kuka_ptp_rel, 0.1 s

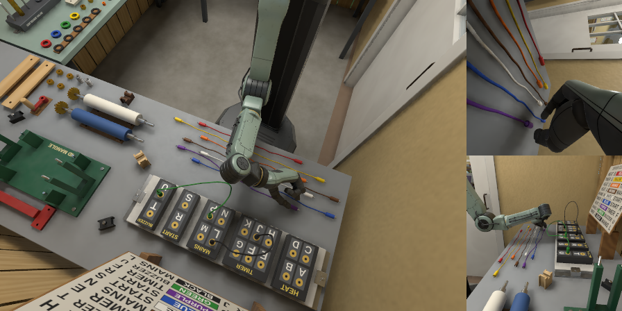R joints -16 20 87 61 -105 -142, 512 340 47, 27 71 -65, -94 35 0, 11, tips 20 35 148, 21 78 150, 8 52 89, -14 49 79. Torso joints 606. Base. Camera 789 249 852, -36 -19 -91, -50 86 2

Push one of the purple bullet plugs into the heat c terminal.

PTP_REL {A1 -0.24, A2 -0.30, A3 -0.51, A4 -0.45, A5 1.42, A6 -0.12}
